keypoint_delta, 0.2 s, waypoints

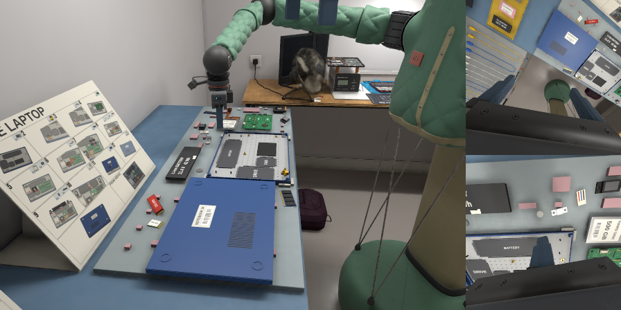R -49 386 1021, 1 100 0, -6 0 100, 0. L 99 22 475, 0 100 0, -18 0 98, 110. Base. Camera 467, -1 44 90, 100 1 0

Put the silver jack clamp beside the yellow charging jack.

R465520544500500502500500502 L500500499501501501501501501 B500500500
